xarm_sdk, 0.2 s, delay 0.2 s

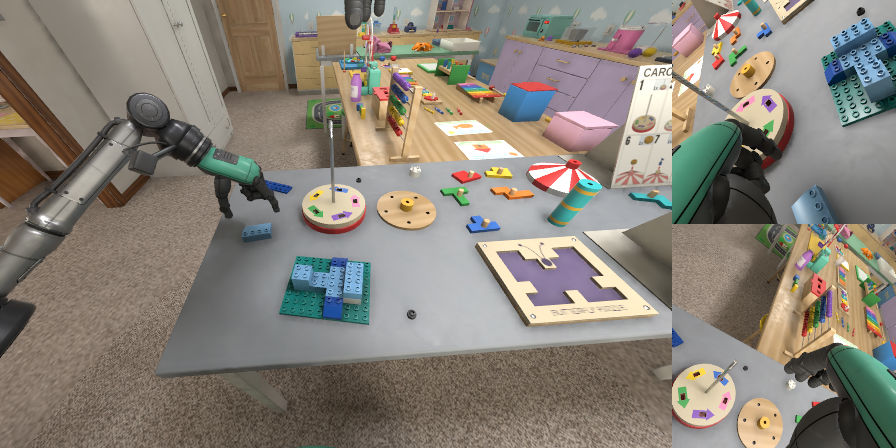R 544 15 394, 0 0 -100, 100 0 0, 96, tips 15 -12 123, 21 106 124, 4 106 125, -13 107 122, -28 104 102. L 567 223 86, 0 -1 -100, -24 97 -1, 58, tips 15 3 124, 15 -96 125, 7 -44 74, -10 -40 66, -21 -39 59. Base. Head 5 28. Camera 215 8 403, 71 8 -70, 8 -100 -2
right.set_servo_cartesian([544.3, 14.8, 394.4, -180.0, 0.0, 90.0])
right.set_gripper_position(850)
right.move_thumb(14.9, -12.0, 123.1)
right.move_index(21.1, 105.6, 124.2)
right.move_middle(3.9, 106.3, 125.3)
right.move_ring(-12.5, 106.7, 121.6)
right.move_little(-28.2, 104.4, 102.2)
left.set_servo_cartesian([566.8, 223.2, 85.9, -179.7, -0.1, -166.4])
left.set_gripper_position(515)
left.move_thumb(14.7, 3.1, 124.2)
left.move_index(14.8, -96.2, 125.2)
left.move_middle(6.5, -43.8, 74.1)
left.move_ring(-9.7, -39.9, 65.9)
left.move_little(-21.4, -39.2, 59.3)
base.move(0.0, 0.0, 0.0)
head.move(4.9, 28.1)

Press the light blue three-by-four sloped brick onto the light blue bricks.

right.set_servo_cartesian([544.3, 14.8, 394.2, -180.0, 0.0, 90.0])
left.set_servo_cartesian([574.6, 236.9, 53.2, -179.7, -0.1, -164.4])
left.set_gripper_position(511)
left.move_thumb(14.8, 3.0, 124.3)
left.move_index(14.8, -96.5, 125.2)
left.move_middle(6.7, -43.9, 73.9)
left.move_ring(-9.8, -39.8, 65.8)
left.move_little(-20.8, -38.7, 59.7)
